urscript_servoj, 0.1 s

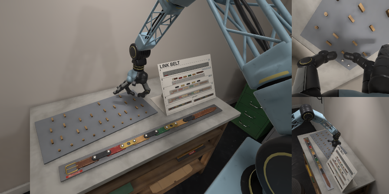R joints 27 52 13 93 -14 36 -42, 756 -206 70, 3 3 -100, 82 57 5, 17, tips 0 -21 158, 30 122 160, 0 19 160, -30 122 159. Torso joints 551. Camera 161 298 633, 57 -57 -59, -67 -74 6
servoj([0.4660, 0.8990, 0.2327, 1.6275, -0.2424, 0.6205, -0.7369])
rq_move(227)
set_thumb([0.000, -0.021, 0.158])
set_index([0.030, 0.122, 0.160])
set_middle([0.000, 0.019, 0.160])
set_ring([-0.030, 0.122, 0.159])
set_torso([0.551])

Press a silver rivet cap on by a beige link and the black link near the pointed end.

servoj([0.4825, 0.9889, 0.2366, 1.4703, -0.2450, 0.6780, -0.7760])
set_index([0.030, 0.125, 0.156])
set_ring([-0.030, 0.125, 0.157])
